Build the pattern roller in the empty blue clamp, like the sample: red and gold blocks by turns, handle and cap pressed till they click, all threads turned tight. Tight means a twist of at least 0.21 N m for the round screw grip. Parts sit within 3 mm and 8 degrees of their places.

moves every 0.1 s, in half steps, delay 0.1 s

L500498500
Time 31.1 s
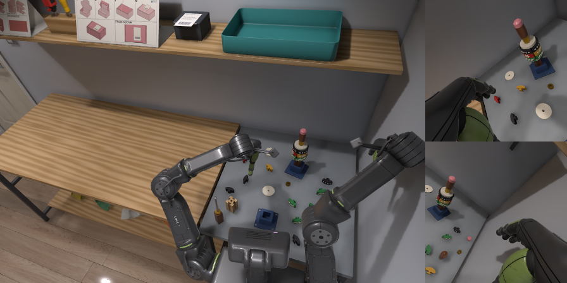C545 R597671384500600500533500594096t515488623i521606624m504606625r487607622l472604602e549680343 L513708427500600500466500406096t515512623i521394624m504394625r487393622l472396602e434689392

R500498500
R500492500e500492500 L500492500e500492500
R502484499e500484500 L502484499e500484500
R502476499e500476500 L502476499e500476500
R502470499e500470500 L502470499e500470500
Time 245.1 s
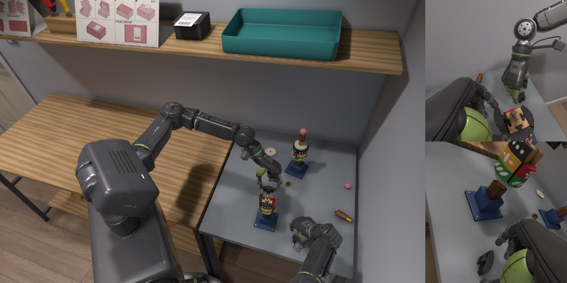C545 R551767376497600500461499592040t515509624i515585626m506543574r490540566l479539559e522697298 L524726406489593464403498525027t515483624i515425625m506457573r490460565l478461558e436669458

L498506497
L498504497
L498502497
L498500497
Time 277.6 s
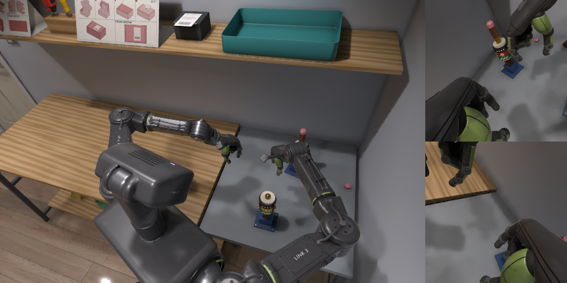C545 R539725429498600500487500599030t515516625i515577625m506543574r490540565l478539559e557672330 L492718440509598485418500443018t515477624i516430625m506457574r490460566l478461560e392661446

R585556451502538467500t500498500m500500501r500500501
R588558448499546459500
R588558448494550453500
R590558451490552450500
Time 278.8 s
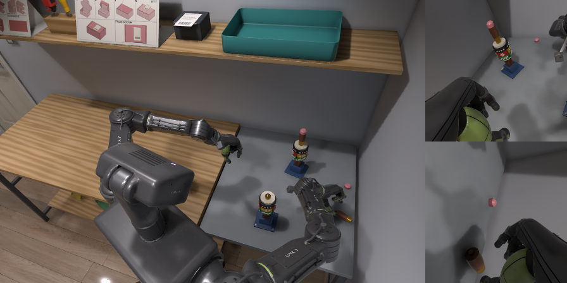C545 R598762403550577460563500578033t515514625i515580625m506544575r490540566l478539559e550689335 L492718440509598485418499443018t515477624i516430625m506457574r490460566l478461560e391661446

R516516488
R502504496
hold
hold
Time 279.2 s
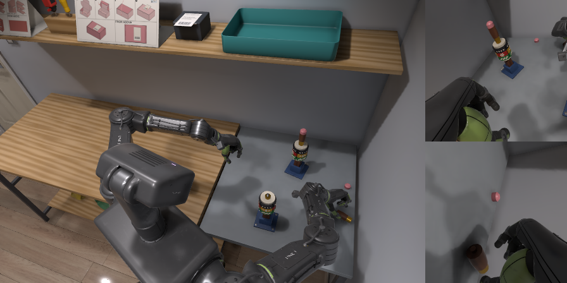C545 R600765402550577460563500578033t515514625i515580625m506544575r490540566l478539559e549690335 L492718440509598485418500443018t515477624i516430625m506457574r490460566l478461560e391661446

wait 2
Rt500502500i500498500m500500499r500500499
R499502498
R498518497
R498534497t500502500i500499500
R499532498i500498500
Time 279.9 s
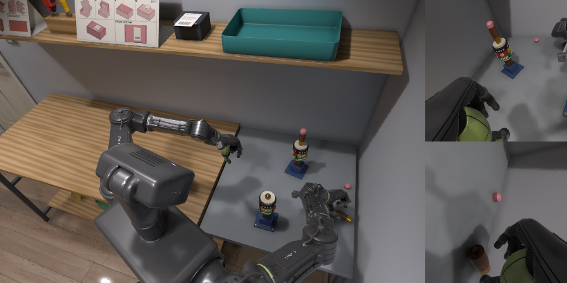C545 R600769402550577460563500578030t515516625i515578625m506544574r490540566l478539559e547693336 L492718440509598485418499443018t515477624i516430625m506457574r490460566l478461560e391661446

R501522497
R499510498t500502500
Ri500499500
Ri500498500
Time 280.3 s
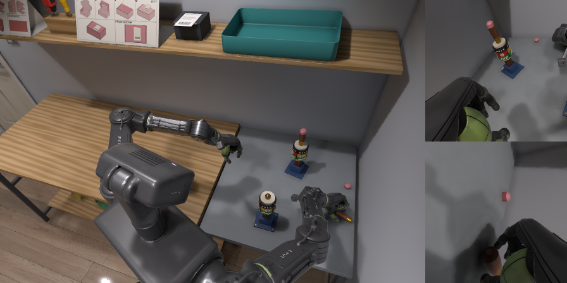C545 R600772402550577460563500578028t515517625i515576625m506544574r490540566l478539559e544695337 L492718440509598485418499443018t515477624i516430625m506457574r490460566l478461560e391661446

R500496496
Ri500499500m500500501r500500501
hold
Rt500505500i500495500
hold
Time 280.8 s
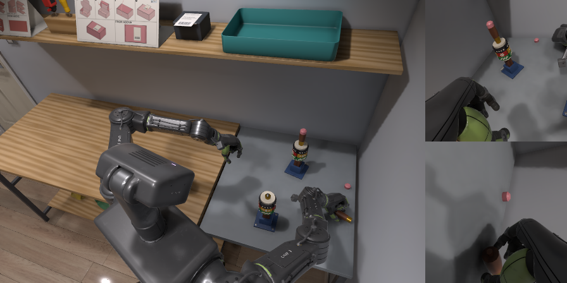C545 R600772402550577460563500578026t516518625i515575625m506543574r490540566l478539559e545695337 L492718440509598485418499443018t515477624i516430625m506457574r490460566l478461560e391661446

Rt500505500i500495500
Rt500505500i500495500
Rt500505500i500495500
Rt499505500i500495500
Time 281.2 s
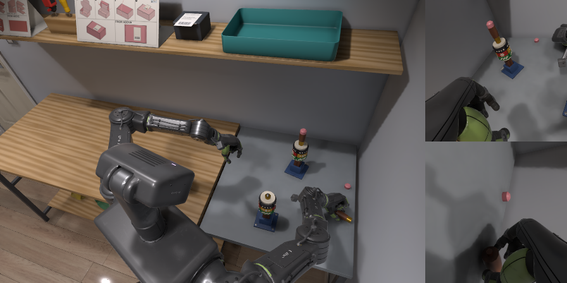C545 R600772402550577460563500578017t516525625i515569626m506543574r490540566l478539559e545695337 L492718440509598485418499443018t515477624i516430625m506457574r490460566l478461560e391661446

Rt500507498i501493498r500501499
Rt501521493i503478493m500500497r500500498l501500498
Rt504534486i506466485r500500497
Rt504538483i506463482m500500497r500500497l501501497
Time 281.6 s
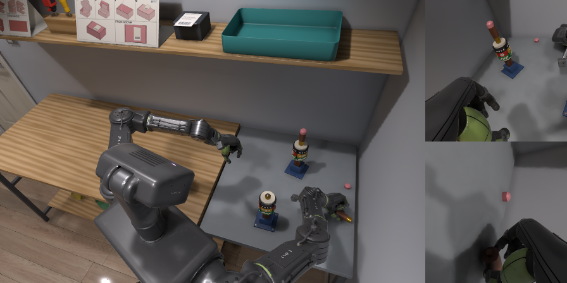C545 R600772402550577460563500578013t515527624i515567625m506544573r490540565l479539558e545695337 L492718440509598485418499443018t515477624i516430625m506457574r490460566l478461560e391661446

R498494497t504538483i507463482m500500497r500500497
R501480497505500504500m500500497r500500497l500500498
R502462496509500511500m500500497r500500497l500500498e531468478
R501446495515500519500m500500497r500500497l500500498e545456465
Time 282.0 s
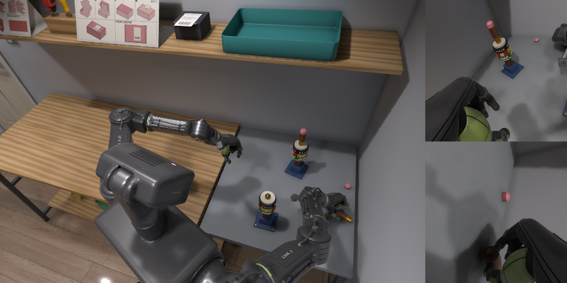C545 R600769402547580462563500578012t515528624i516567625m506544569r491540561l479540555e548692334 L492718440509598485418499443018t515477624i516430625m506457574r490460566l478461560e391661446

R496440498520500523500
R480450509525500532500m500500497r500501497l500501498
R464466521531500538500
R457480525533500541500m500500497l500501498
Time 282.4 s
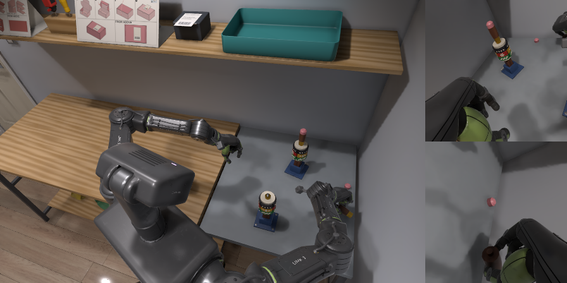C545 R597760404531592476562500578012t515528624i516567625m506544566r491540558l479540553e557685325 L493718440509598485418499443018t515477624i516430625m506457574r490460566l478461560e391661446

R453488527533500541500m500501498r499501499
R451494528532500539500
R453496527532500539500e503510482
R457498525534500543500t505537484r500502499l500501499
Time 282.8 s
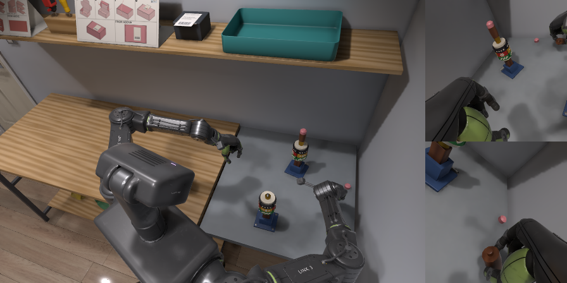C545 R586758411502600499562499578013t515528624i516567625m506545563r490541557l478541551e558687319 L492718440509598485418499443018t515477624i516430625m506457574r490460566l478461560e391661446

R457502522537500545500
R461508520538500547500
R466514517537500545500
R469514518537500545500
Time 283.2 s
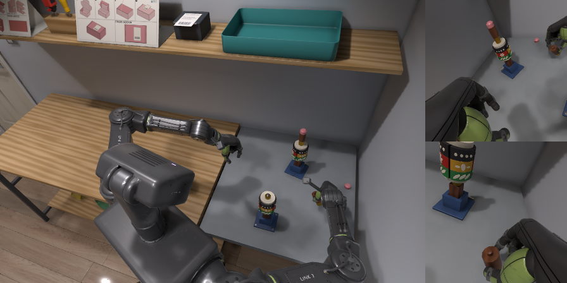C545 R576759417469592525562500578013t515528624i516567625m506545563r490543556l478542550e557695315 L492718440509598485418499443018t515477624i516430625m506457574r490460566l478461560e391661446

R469514518537500545500
R471512514532500539500
R475510509524500530500
R487504505516500516500
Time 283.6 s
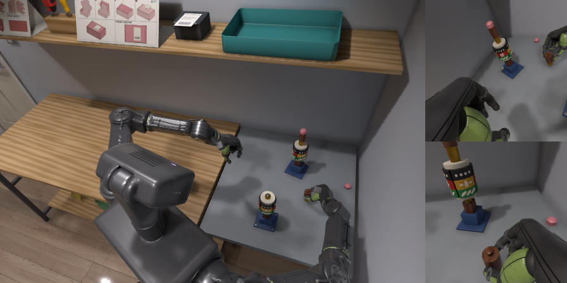C545 R570762422444569545563500578013t515528624i516566625m506545563r490543556l478542550e548708316 L493718440509599485418499443018t515477624i516430625m506457574r490460566l478461560e391661446

hold
hold
R498496497500500500500
R498496497499500498500
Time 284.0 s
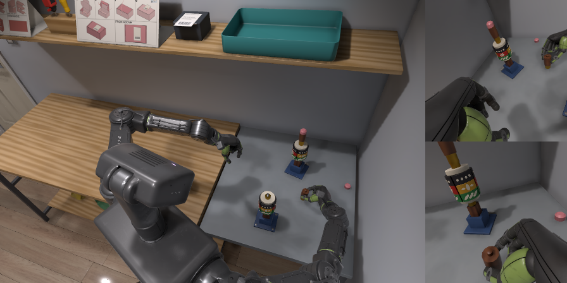C545 R569763422441564549563499578013t515528624i516567625m506545563r490543556l478542550e547709317 L492718440509598485418499443018t515477624i516430625m506457574r490460566l478461560e391661446

R497502499494500494500
R497506499491500489500
R497508499
R499506498498500497500
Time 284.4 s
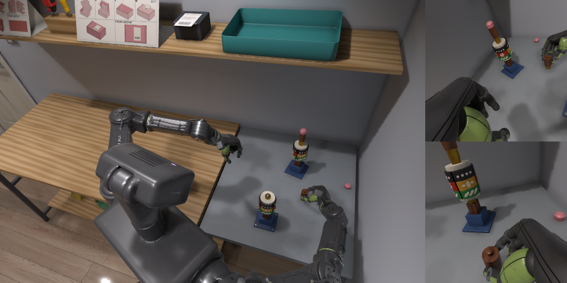C545 R568764422444569546563499578013t515528624i516566625m506545563r490543556l478542550e547708317 L492718440509598485418499443018t515477624i516430625m506457574r490460566l478461560e391661446

R499504498
hold
hold
hold
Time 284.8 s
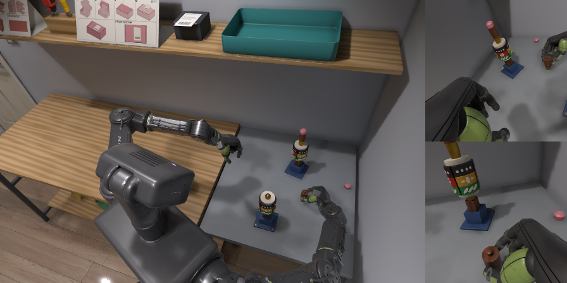C545 R568765423445570546563499578013t515528624i516567625m506545563r490543556l478542550e547709318 L492718440509598485418499443018t515477624i516430625m506457574r490460566l478461560e391661446

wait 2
R498496497
hold
R498496497
hold
R499496498
Rt504529489i505470488
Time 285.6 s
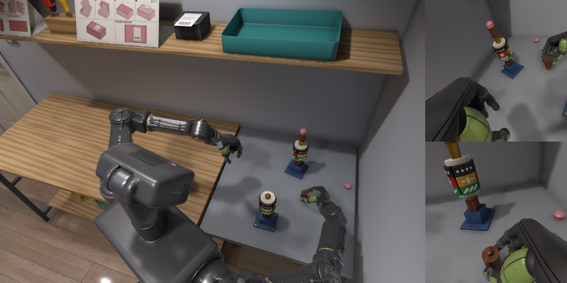C545 R568765422445570546563499578013t515528624i516566625m506545563r490543556l478542550e547709317 L492718440509598485418499443018t515477624i516430625m506457574r490460566l478461560e391661446

Rt501510497i501489497
Rt500499500i501501500
Rt500497500i501503500
Rt500496500i501505500
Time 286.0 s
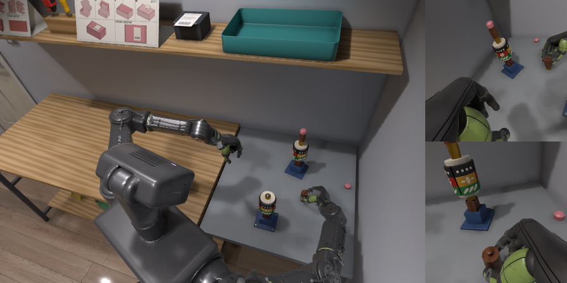C545 R568765422445570546563499578016t516526624i515568625m506545563r490543556l478542550e547709317 L492718440509598485418499443018t515477624i516430625m506457574r490460566l478461560e391661446

Rt499485500i500514500m500499505r500498504l500498504
Rt500488500i500511500m500500506r500499503l501497504
Rt500493500i500506500m500500506r500498507l500499504
Rt500499500m500500506r500500504l500500502
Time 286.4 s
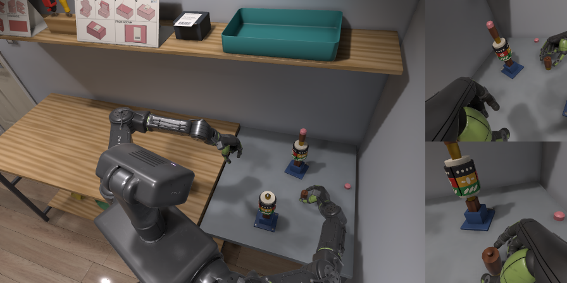C545 R568765423445570546563499578034t515514624i515581625m506544568r490542559l478540554e547709317 L492718440509598485418499443018t515477624i516430625m506457574r490460566l478461560e391661446

Rm500499505r500500504l500500502
R498496497r500500502
R505486493r500500502l500500502
R513474486
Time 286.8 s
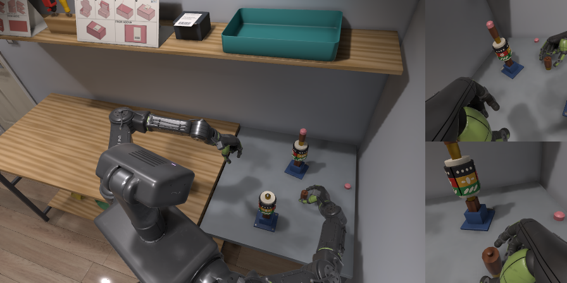C545 R568765422445570546563499578034t515513624i516580626m506543574r490541564l478540556e548708317 L492718440509598485418499443018t515477624i516430625m506457574r490460566l478461560e391661446

R519462480r500499501l501500502
R522458478r500499501
R521462481r500499501
R514470485l500499501
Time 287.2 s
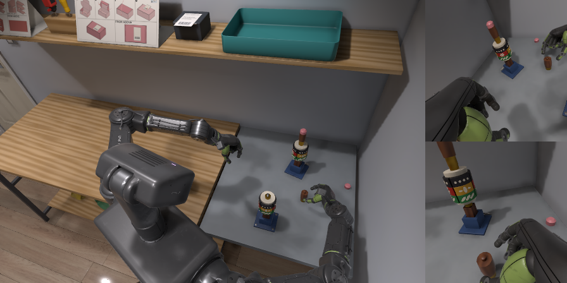C545 R573757419445570546563499578034t515513624i516580626m506543574r490540565l479540559e552705312 L493718440509598485418499443018t515477624i516430625m506457574r490460566l478461560e391661446

R507482492
hold
hold
hold
R498498497
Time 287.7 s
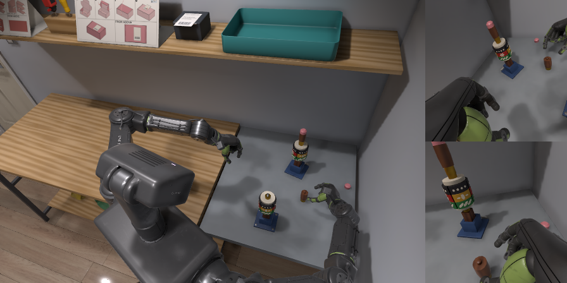C545 R574755417445570546563499578034t515513624i516580626m506543574r490540566l478539559e553704311 L493718440509598485418499443018t515477624i516430625m506457574r490460566l478461560e391661446

Ri500501500m500500501
Rt500494501i501507501m499501512
Rt500485501i504517501m498510532
Rt500479499i506520499m499538546
Rt500481497i507516497m501559536
Rm502546517
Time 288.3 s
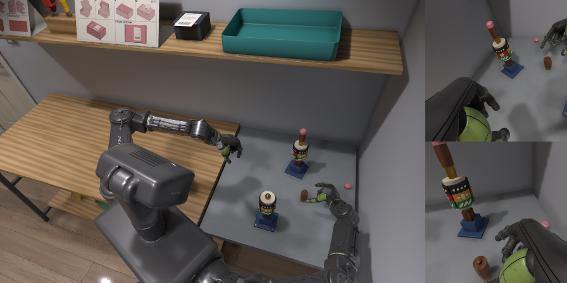C545 R574755417445570546563499578072t515496625i520600626m504566618r490540566l478539559e553704310 L493718440509599485418499443018t515477624i516430625m506457574r490460566l478461560e391661446

Rt500495499i502504499m502528502
Rm500510499
hold
hold
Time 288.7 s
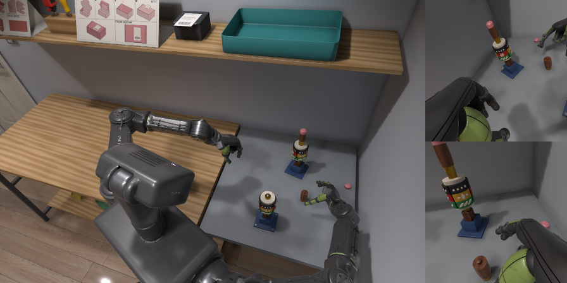C545 R574755417445570546563499578096t515488623i524606624m506606625r490540566l478539559e553704310 L493718440509599485418499443018t515477624i516430625m506457574r490460566l478461560e391661446

hold
Lt500501500i500498501m500500501
Lt500508501i501489502m499499512
Lt500521502i502478502m498486534
Lt500529500i505472499m498456547
Lt500526497i504479497m499443536
